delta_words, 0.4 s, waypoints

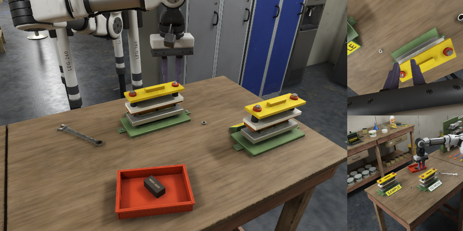R -2 314 683, 0 100 0, -98 0 -18, 25. Base. Camera 1343, 1 55 84, 100 -1 0

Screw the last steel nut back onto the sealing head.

R right 79 down 57 away 8 ccw 41 B500500500
